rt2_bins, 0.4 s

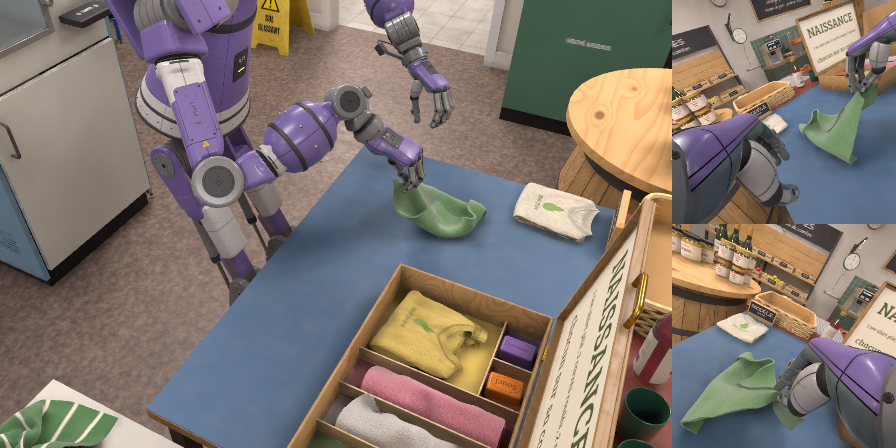R 468 -30 928, 13 17 -98, 99 0 14, 0, tips 14 46 122, 22 56 126, 4 55 125, -13 49 122. L 419 211 926, 10 -28 -96, -95 27 -18, 35, tips 15 -22 124, 21 -72 125, 4 -72 125, -12 -73 121. Base. Camera 787 -1004 1699, -33 67 -66, 89 45 0

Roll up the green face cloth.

0 136 129 162 131 129 139 255 128 128 128 128 128 128 128 128 128 128 128 128 128 128 128 128 128 128 163 128 128 128 128 128 128 128 128 128 128 128 128 128 128 128
